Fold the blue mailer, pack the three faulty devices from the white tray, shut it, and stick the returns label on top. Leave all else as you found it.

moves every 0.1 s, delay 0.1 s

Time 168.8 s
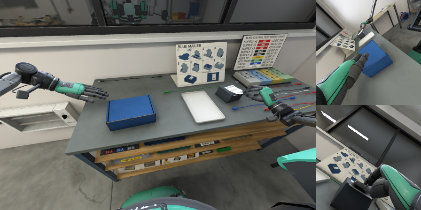C545 R633595375468550580481414547000t515540624i521551625m504552625r488547621l472549610e621543270 L415592343514599504404514475030t556396575i527357597m504346602r482355598l460377585e385547256 E488541

R495468502
R492467496
R487468485
R481472475
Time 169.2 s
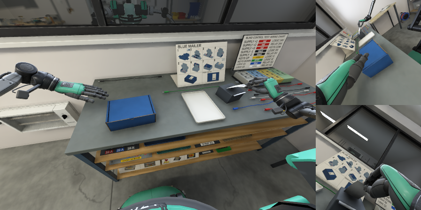C545 R631582376468550580482414547000t515541624i521551625m504552625r488546621l472549610e625537263 L415592343514599504404514475030t556396575i527357597m504346602r482355598l460377585e385547255 E488541

R469479473500500500500e509486457
R457486478
R449494485500500500500
R445499490500501500500
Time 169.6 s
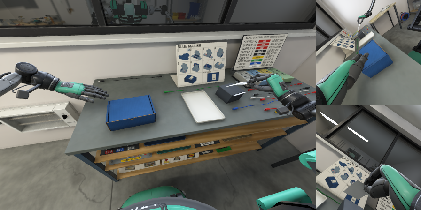C545 R619573367469551581482414547000t515541624i521551625m504552625r488546621l472549610e628531246 L415592343514599504404514475030t556396575i527357597m504346602r482355598l460377585e385547256 E488541

R443501493
R444501493
R444501493500500500500m500496498
R444501492500501500500
